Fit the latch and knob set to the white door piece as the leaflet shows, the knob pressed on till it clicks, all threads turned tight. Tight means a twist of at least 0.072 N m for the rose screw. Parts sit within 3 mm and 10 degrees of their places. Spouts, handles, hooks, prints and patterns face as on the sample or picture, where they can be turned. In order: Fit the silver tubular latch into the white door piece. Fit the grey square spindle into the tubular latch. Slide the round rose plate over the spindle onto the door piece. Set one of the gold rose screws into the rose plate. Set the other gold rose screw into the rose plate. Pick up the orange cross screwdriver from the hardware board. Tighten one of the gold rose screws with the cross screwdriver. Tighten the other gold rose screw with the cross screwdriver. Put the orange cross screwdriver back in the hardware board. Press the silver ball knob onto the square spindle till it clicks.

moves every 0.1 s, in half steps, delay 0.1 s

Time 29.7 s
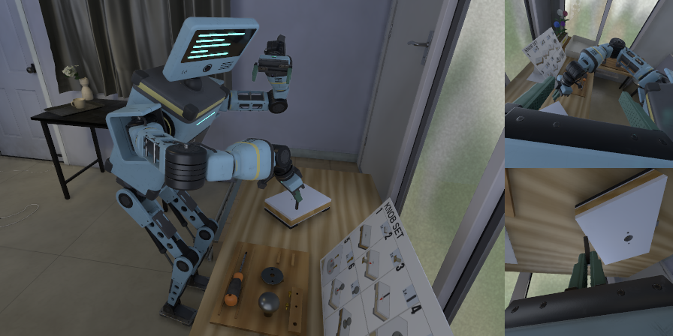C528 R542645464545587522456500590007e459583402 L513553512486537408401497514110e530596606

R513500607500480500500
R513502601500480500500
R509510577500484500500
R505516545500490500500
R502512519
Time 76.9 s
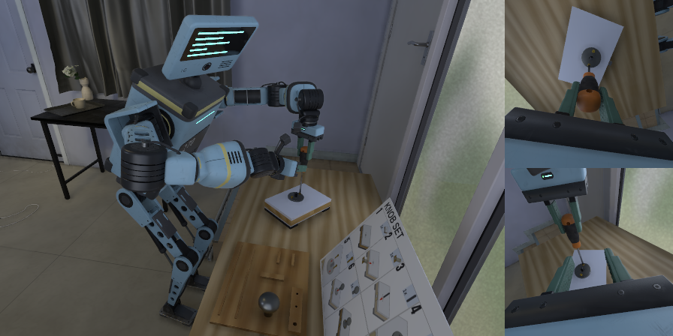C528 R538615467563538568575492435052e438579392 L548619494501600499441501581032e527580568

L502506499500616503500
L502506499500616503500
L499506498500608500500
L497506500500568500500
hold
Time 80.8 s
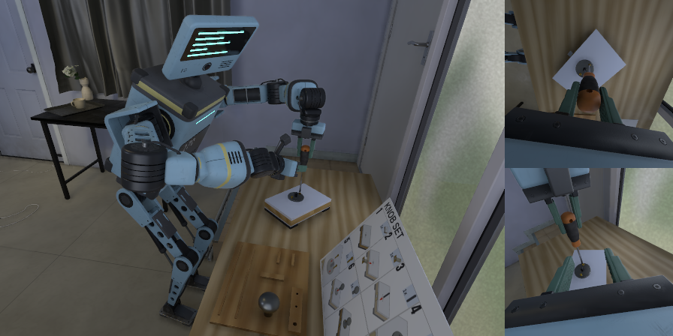C528 R538615467563538568575492435052e438579392 L548618494499600501593501464032e527577567

L501508502498548501500
L502504503498590501500
L501500502501610502500
L500500500503614500500
L500500500502614499500
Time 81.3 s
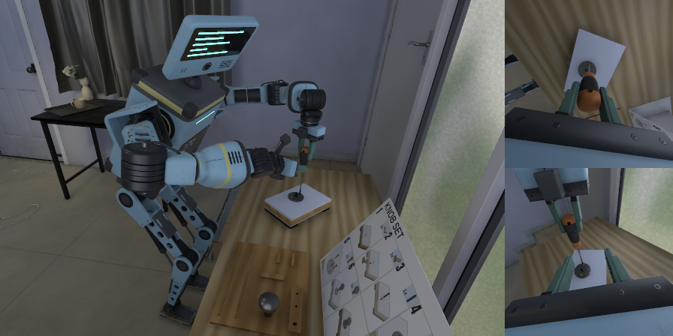C528 R538615467563538568575492435052e438579392 L548619494499600500550501413032e527578567

L500500500502614499500
L500500500502614499500
L500500500502614499500
L501500502500616500500
L501500502500614500500
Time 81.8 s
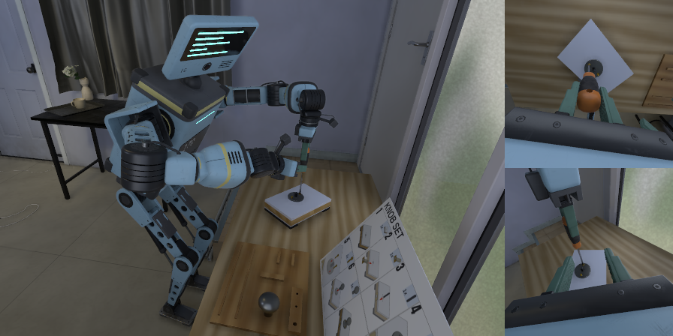C528 R538615467563538568575492435052e438579392 L548619494500600501456501410032e527579566

L500500500499614498500
L500500500499614498500
L500500500499614498500
L499500498499614498500
L499502498499614498500
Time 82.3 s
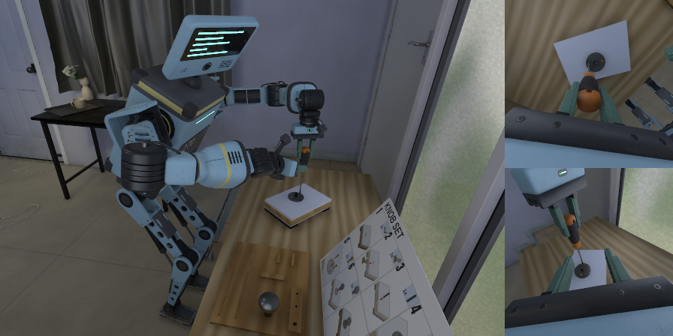C528 R538615467563538568575492435052e438579392 L548619494501600500400501508032e527579567

L499502498500614500500
L500502500500616500500
L500502500498614501500
L500502500498614501500
L500502500498616501500
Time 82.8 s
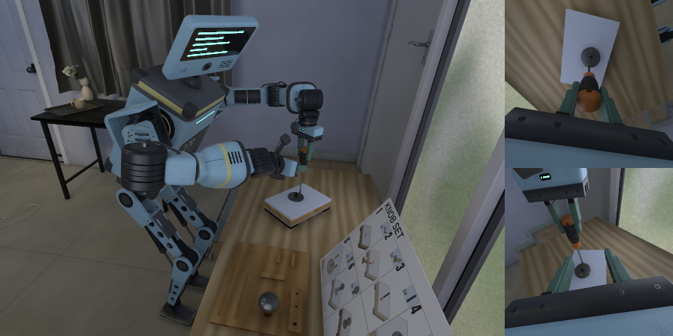C528 R538615467563538568575492435052e438579392 L548619494501600499460501592032e527580568

L500502500498614501500
L500502500498606501500
L499502498500566500500
L499502498500524500500
hold
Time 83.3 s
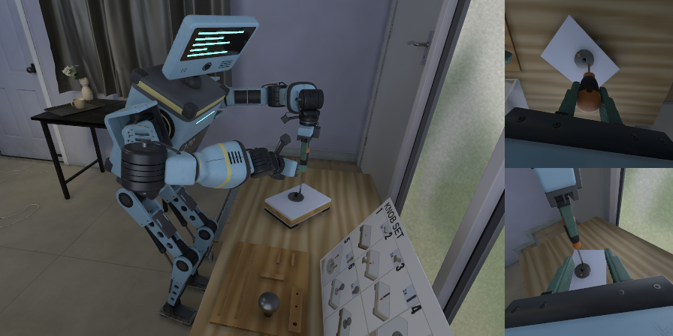C528 R538615467563538568575492435052e438579392 L548619494501600499542501591032e527580568

hold
L500494500
L500490500500490503500
L500488500498450501500
L499494498500408500500
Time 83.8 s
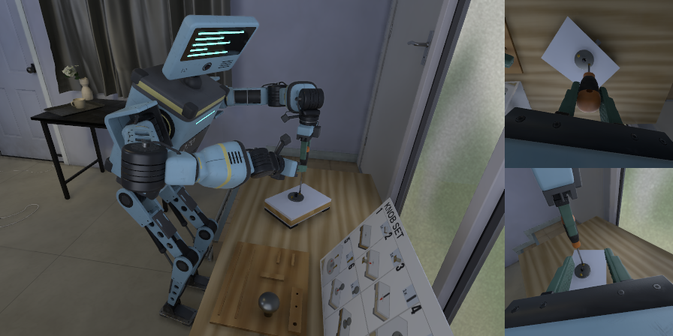C528 R538615467563538568575492435052e438579392 L548618494500600499536501593032e527580568

L499498498500390500500
L499500498500386500500
L502500499500386500500
L502500499500386500500
L500500500500388500500
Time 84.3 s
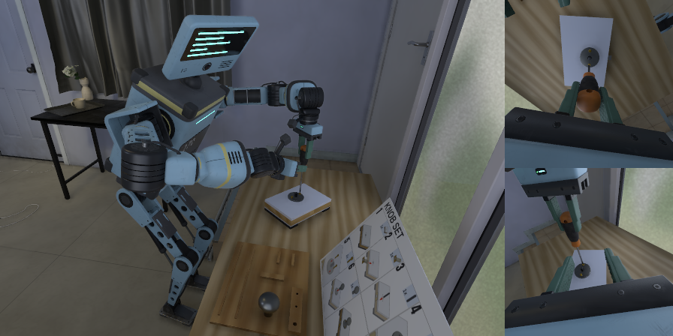C528 R538615467563538568575492435052e438579392 L548618494501600499437501578032e527579567

L500500500500386500500
L500500500500386500500
L500500500500386500500
L502500499500386500500e498488497
L502500499500386500500
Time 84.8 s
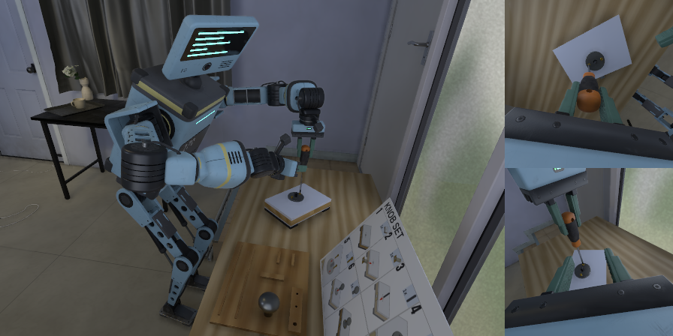C528 R538615467563538568575492435052e438579392 L548618494501600500400501491032e527579567

L501498502502384499500
L501500502500386500500
L501498502500386500500
L501500502500384500500
L501500502500384500500
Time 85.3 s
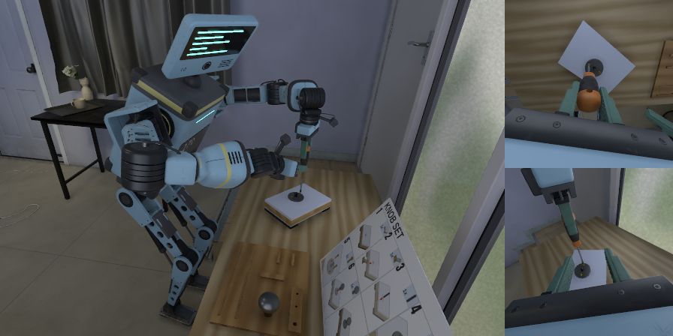C528 R538615467563538568575492435052e438579392 L548618494500600501472501404032e526577567

L500500503500386500500
L498500501500386500500
L500500500500386500500
L500500500501386502500
L498500501501394502500
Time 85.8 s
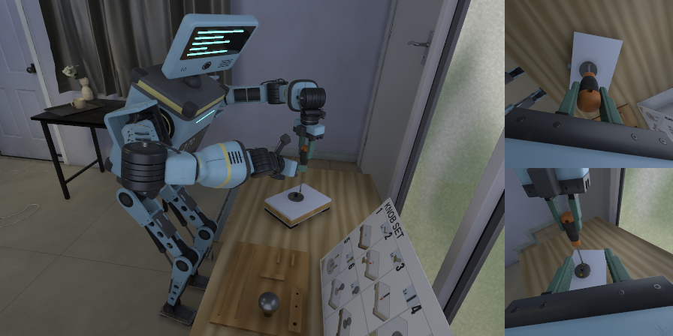C528 R538615467563538568575492435052e438579392 L548618494499600500572501430032e527576567

L497500500500434500500
hold
L500500500500496500500
hold
hold
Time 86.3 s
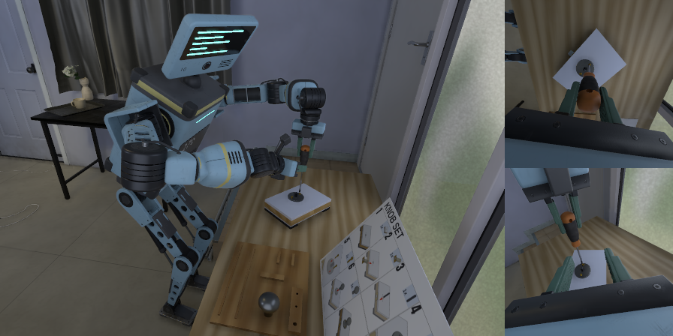C528 R538615467563538568575492435052e438579392 L548618494499600500593501464032e527576568

L500508500
L500514500500508500500
L501510502500548500500
L500504500501592502500
L500504500501612502500
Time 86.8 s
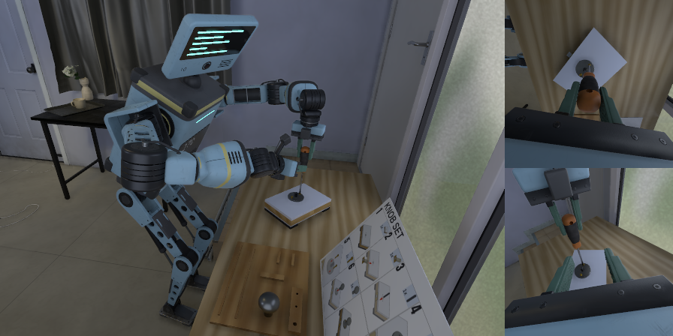C528 R538615467563538568575492435052e438579392 L548619494499600499587501451032e527577568

L500504500502616499500
L500504500500616500500
L502504499500616500500
L502504499502614499500
L500504500502616499500
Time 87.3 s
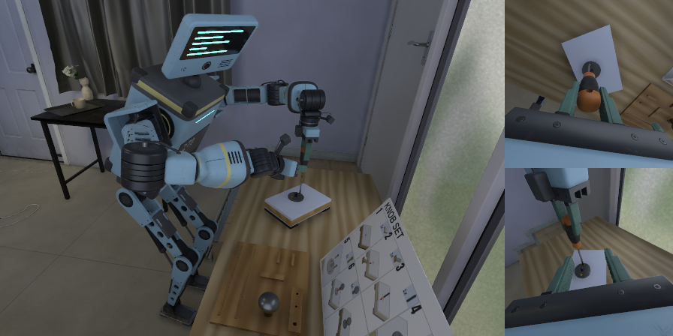C528 R538615467563538568575492435052e438579392 L548619494499600501498501400032e527578567

L500504500500616500500
L503504500500614500500
L503504500500616500500
L500504500500616500500
L500504500499616498500
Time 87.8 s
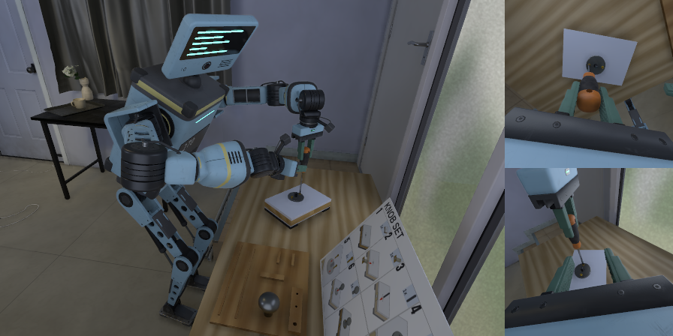C528 R538615467563538568575492435052e438579392 L548619494501600501406501465032e527579567

L500504500499616498500
L500504500500616500500
L502504499500616500500
L500506500498616501500
L500506500498616501500
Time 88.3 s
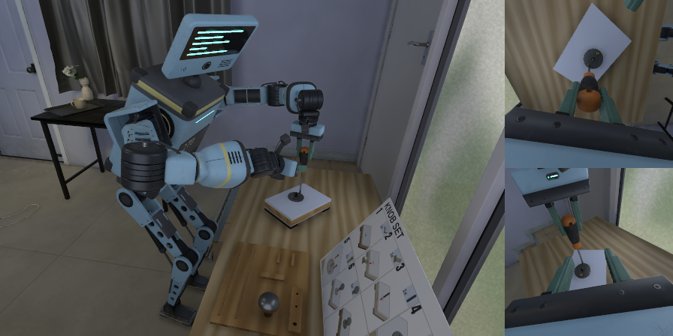C528 R538615467563538568575492435052e438579392 L548620494501600500419501558032e527579567

L500506500498616501500
L500506500498616501500
L500506500498614501500
L500506500500606500500
L500506500498568501500
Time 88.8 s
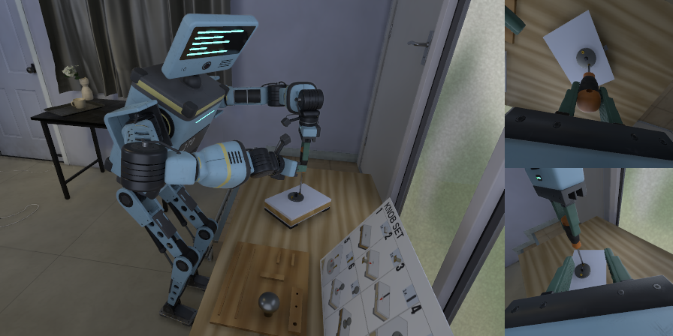C528 R538615467563538568575492435052e438579392 L548620494501600499513501599032e527580568

L500506500498526501500
hold
hold
L499498498
L499490498501492502500
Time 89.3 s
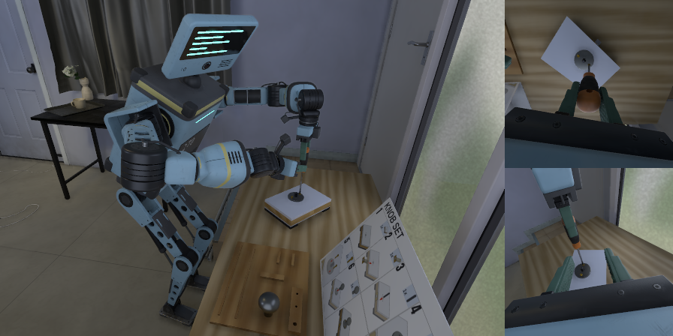C528 R538615467563538568575492435052e438579392 L548620494501600498543501590032e528580569

L499488498501452502500
L500492500498408501500
L500498500499390498500
L502500499500386500500
L500500497500386500500
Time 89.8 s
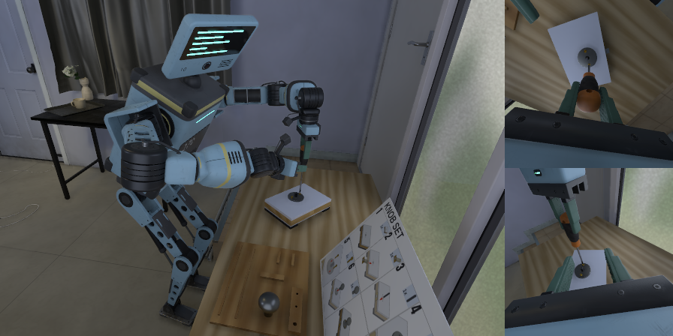C528 R538615467563538568575492435052e438579392 L548618494501600499476501597032e527579568

L500500497500386500500
L500500500500386500500
L500500500500386500500
L500500500500386500500
L502500499500386500500
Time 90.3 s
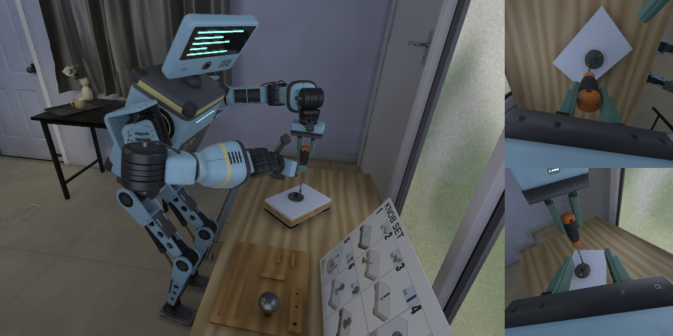C528 R538615467563538568575492435052e438579392 L548618494501600500401501514032e527578567

L503500500500384500500
L501500502500386500500
L501500502500386500500e499488498
L500500500500386500500
L500498500500386500500
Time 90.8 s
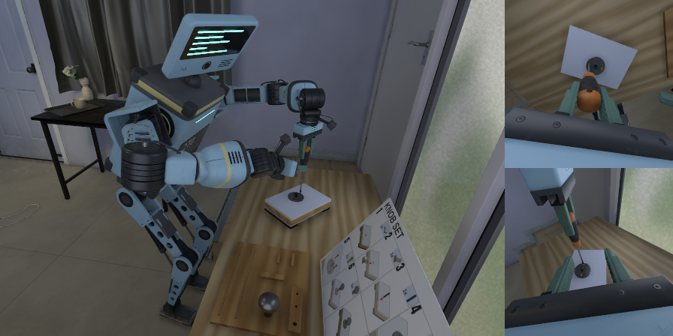C528 R538615467563538568575492435052e438578392 L548618494500600501442501419032e526577567

L501500502500384500500
L501500502500384500500
L500500500500386500500
L498500501500386500500
L498500501500386500500
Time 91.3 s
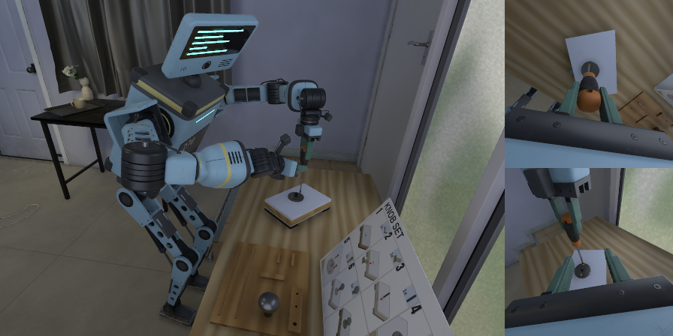C528 R538615467563538568575492435052e438578392 L548618494499600500535501406032e526576567

L498500501501386502500
L500500500501394502500
L500500500500434500500
L500500500500476500500
hold
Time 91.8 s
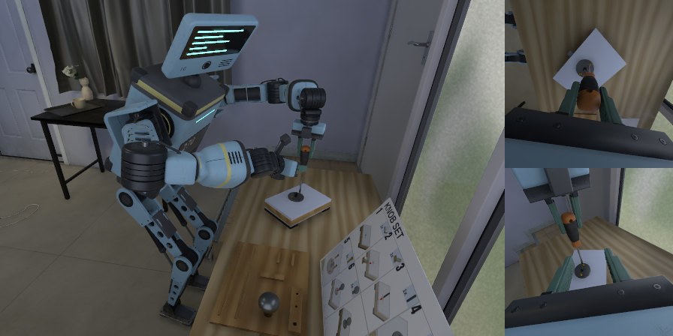C528 R538615467563538568575492435052e438578392 L548618494499600500593501463032e527576568

hold
hold
L500504503
L500508503
L500512500500508500500
L502512499500548500500
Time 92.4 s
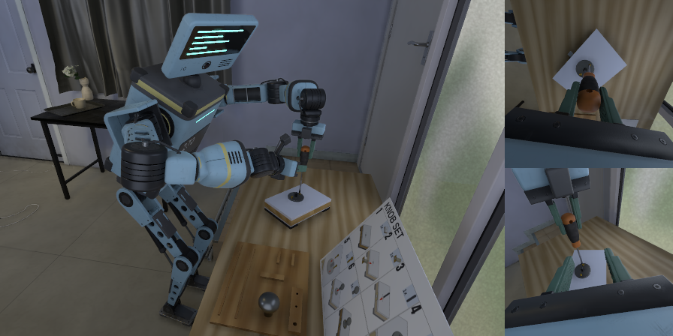C528 R538615467563538568575492435052e438578392 L548619495499600500592501462032e527576568

L502512499500592500500
L502512499500610500500
L503512498500614500500
L503512498500616500500
L502512499499616498500
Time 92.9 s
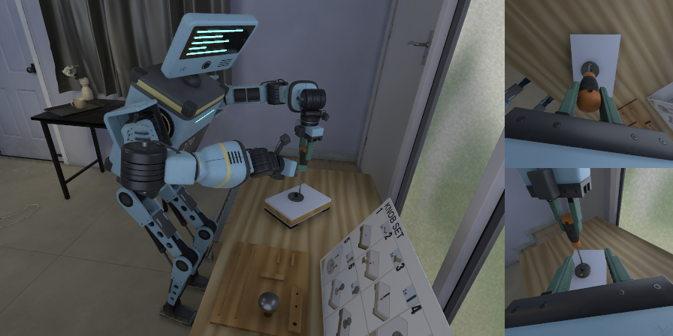C528 R538615467563538568575492435052e438578392 L548619494498600501520502402032e526577566

L502512499499616498500
L503512498499616498500
L503512498499616498500
L500512497497616500500
L500512497498616501500
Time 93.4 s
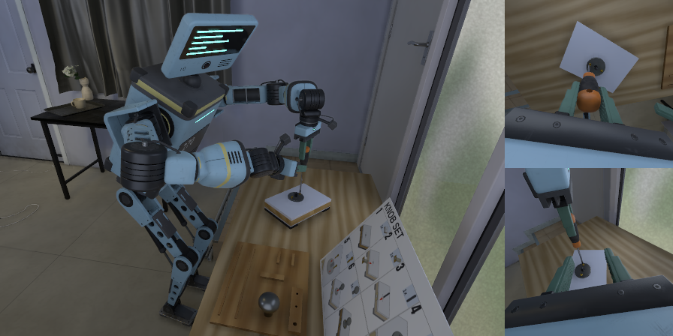C528 R538615467563538568575492435052e438578392 L548619494501600502423502437032e527578567

L500512497498616501500
L502512499498616501500
L502512499497616502500
L502512499497616502500
L499512498498618501500
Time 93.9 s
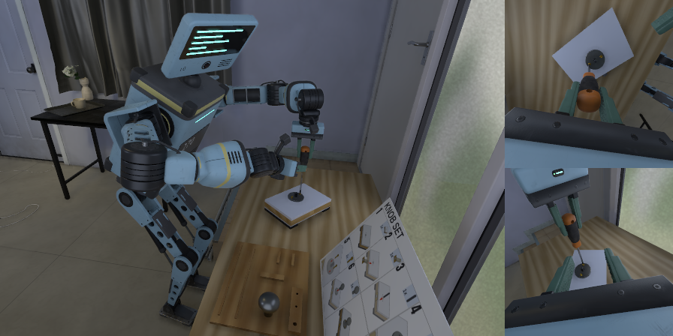C528 R538615467563538568575492435052e438578392 L548619494502600501408501539032e527578567

L499512498498616501500
L499512498498616501500
L500512500500618503500
L500512500500616503500
L500512500500616503500
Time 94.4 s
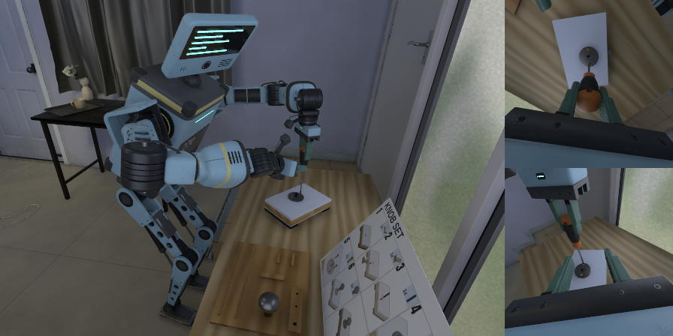C528 R538615467563538568575492435052e438578392 L548619494502600499481501598032e527579568

L500514500500608503500
L500512500501568504500
hold
hold
L498512501501502502500
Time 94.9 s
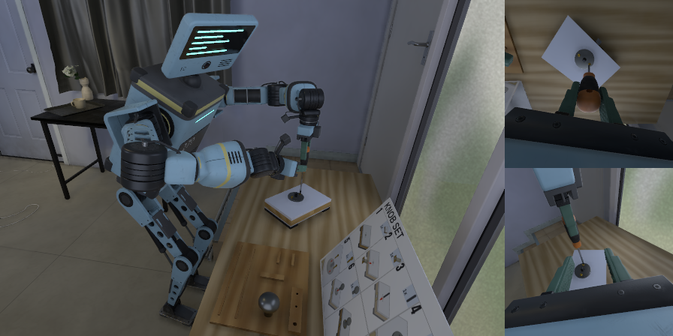C528 R538615467563538568575492435052e438578392 L548619494501600498542501591032e527579568

hold
L498512501
hold
L498504501
L500496500501492504500
L500494500500452503500
L499492498500410500500
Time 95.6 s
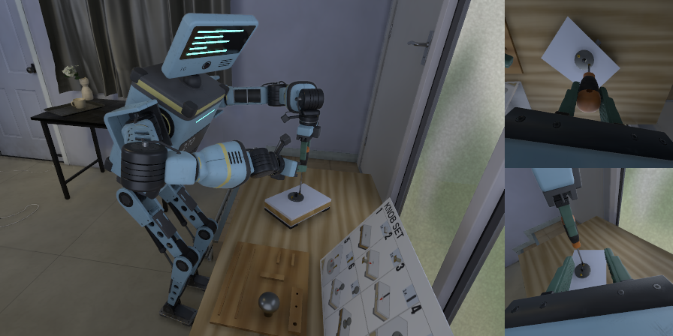C528 R538615467563538568575492435052e438578392 L548619494500600499536502593032e527579568

L499496498500390500500
L500498500500386500500
L500500500500386500500
L502500499500386500500
L500502497500386500500
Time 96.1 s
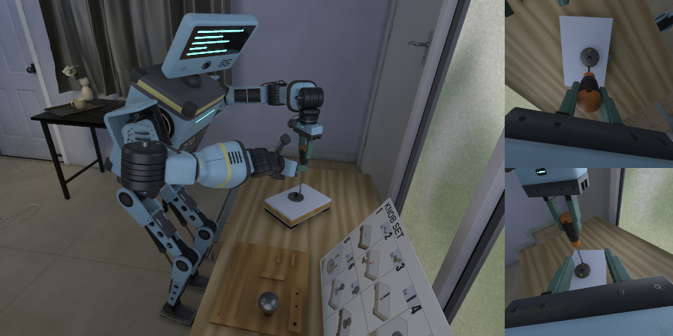C528 R538615467563538568575492435052e438578392 L548618494501600499446501584032e527578568

L500500500500386500500
L500500500500386500500
L502500499500386500500
L502500499500386500500
L501500502502386499500
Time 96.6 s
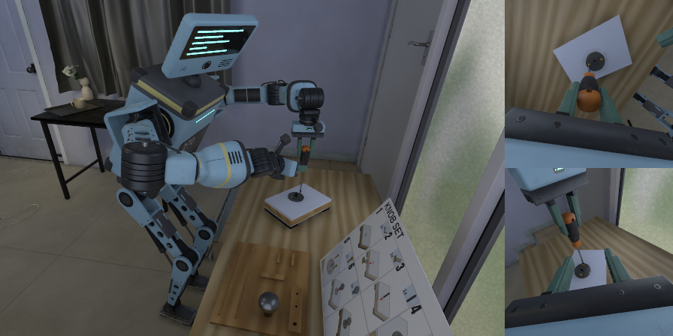C528 R538615467563538568575492435052e438578392 L548618494501600500402501481032e527578567

L501500502500386500500e499488498
L500500500500384500500
L501500502500386500500
L501500502500386500500
L501500502500386500500
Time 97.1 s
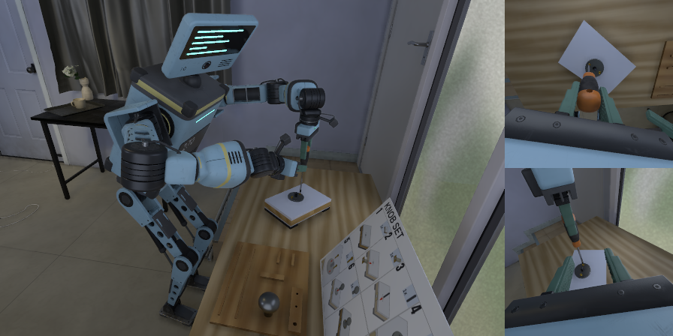C528 R538615467563538568575492435052e438578392 L548618494500600501471501404032e526576567

L500500500500384500500
L498500501500386500500
L498500501500386500500
L498500501500384500500
L500500500501392502500
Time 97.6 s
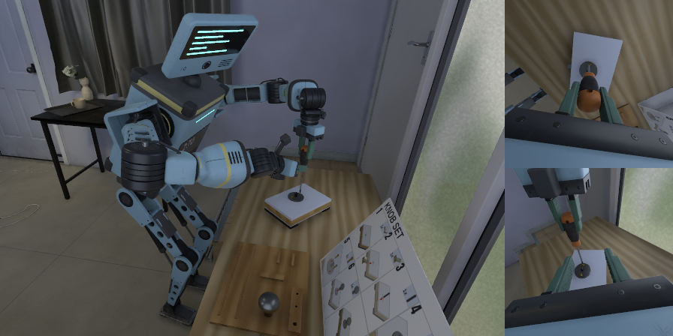C528 R538615467563538568575492435052e438578392 L548618494499600500563501422032e526576567

L500500500501434502500
L500500500500478500500
hold
hold
L500508500
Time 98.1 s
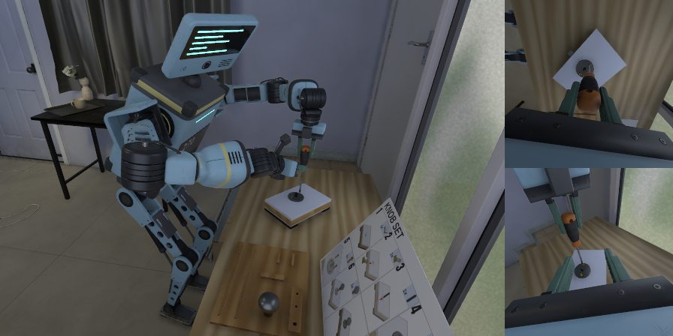C528 R538615467563538568575492435052e438578392 L548618494499600500593501464032e527575568

L500514500500508500500
L500512500500548500500
L500504500500592500500
L500504500503610500500
L502504499503616500500
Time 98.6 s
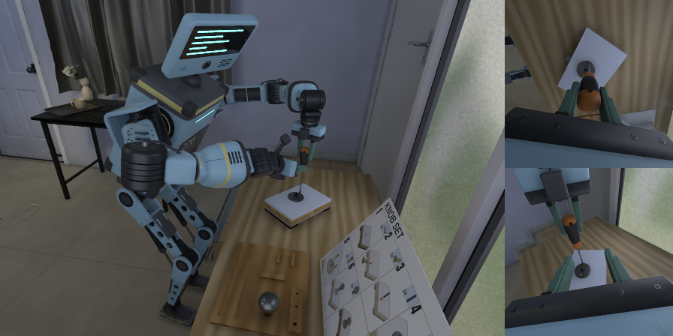C528 R538615467563538568575492435052e438578392 L548620494499600500567501426032e527577567

L501504502502616499500
L501504502500616500500
L503504500500616500500
L502504499502614499500
L502504499502614499500
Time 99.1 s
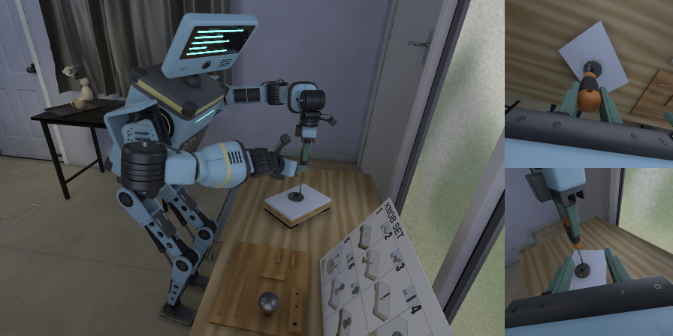C528 R538615467563538568575492435052e438578392 L548620494500600501466501406032e527578567

L500504500499616498500
L501504502499616498500
L503504500500618500500
L502504499500616500500
L500506500499616498500
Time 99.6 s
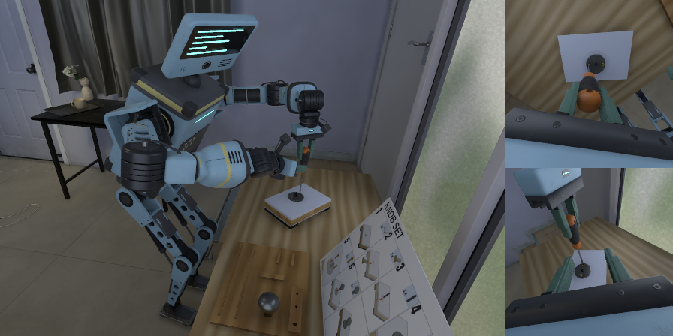C528 R538615467563538568575492435052e438578392 L548620494500600501403501476032e527578567

L500506500499614498500
L502506499499616498500
L502506499500616500500
L502506499498616501500
L500506500498616501500
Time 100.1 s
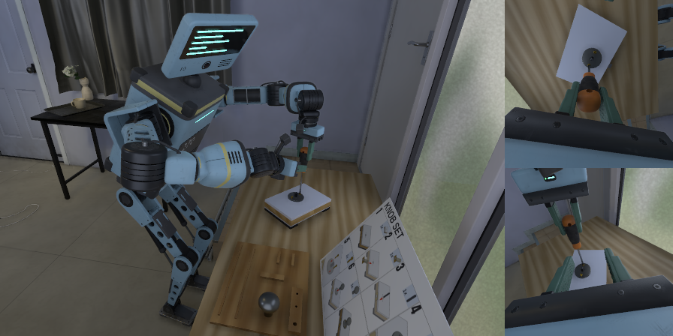C528 R538615467563538568575492435052e438578392 L548620494501600500433501574032e527579568

L500506500498616501500
L500506500498616501500
L500506500498608501500
L500506500500568500500
hold
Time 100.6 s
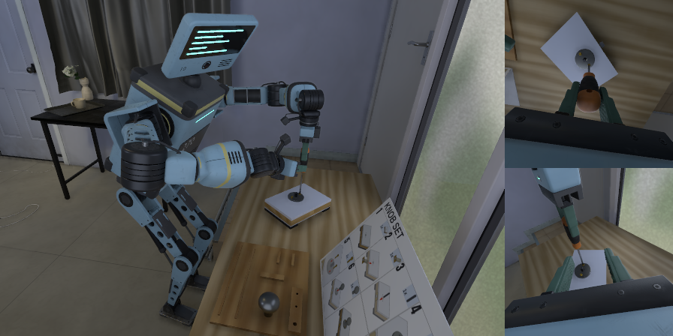C528 R538615467563538568575492435052e438578392 L548620494500600499538501592032e527580568

hold
hold
L500498500
L500490500498494501500
L500488500498452501500
L500494500500408500500
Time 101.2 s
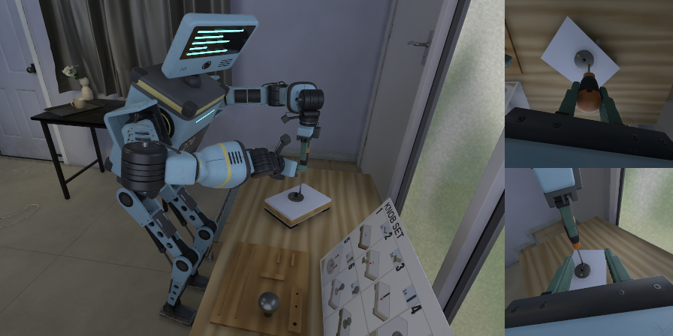C528 R538615467563538568575492435052e438578392 L548619494500600498536502593032e527579569

L499498498500390500500
L500500497500388500500
L502500499500386500500
L500500500500386500500
L499500498500386500500
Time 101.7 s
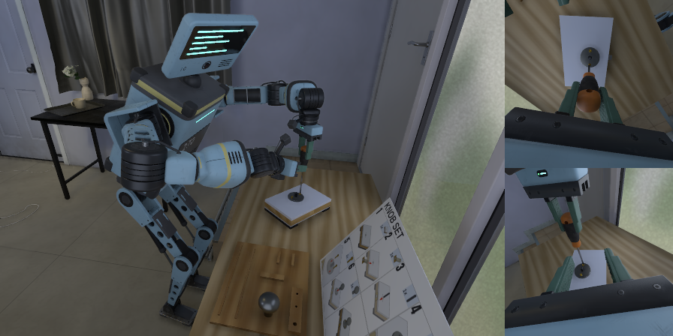C528 R538615467563538568575492435052e438578392 L548618494501600499438502578032e527578568

L500500497500386500500
L502500499500386500500
L501500502500386500500e499488498
L501500502500386500500
L501498502500386500500
